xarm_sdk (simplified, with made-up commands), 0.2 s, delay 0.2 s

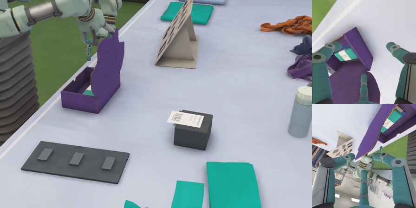R 614 -62 1104, -2 71 -71, -100 0 3, 48, tips 0 -32 147, 28 16 146, -28 16 146. L 531 151 900, 2 -38 -93, -3 93 -38, 113, tips 0 65 147, 56 -32 146, -56 -32 147. Base. Camera 1204 -1349 1656, -24 82 -51, 95 30 3
right.set_servo_cartesian([613.5, -62.3, 1104.0, 177.9, 44.9, -91.2])
right.set_gripper_position(289)
right.move_thumb(0.0, -32.2, 146.8)
right.move_index(28.0, 15.9, 146.2)
right.move_middle(-27.9, 16.1, 146.4)
left.set_servo_cartesian([531.0, 150.5, 899.7, -157.9, 0.2, -177.9])
left.set_gripper_position(679)
left.move_thumb(0.0, 64.7, 146.6)
left.move_index(56.2, -32.5, 146.5)
left.move_middle(-55.9, -32.4, 146.7)
base.move(0.0, 0.0, 0.0)

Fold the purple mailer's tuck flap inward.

right.set_servo_cartesian([616.6, -54.0, 1071.6, 177.9, 44.9, -91.2])
right.set_gripper_position(199)
right.move_thumb(0.0, -23.2, 146.7)
right.move_index(21.1, 12.4, 146.2)
right.move_middle(-20.9, 12.5, 146.4)
left.set_servo_cartesian([530.0, 147.5, 861.5, -157.9, 0.1, -177.9])
left.set_gripper_position(682)
left.move_thumb(0.0, 65.2, 146.2)
left.move_index(56.6, -32.6, 146.4)
left.move_middle(-55.8, -32.5, 146.5)
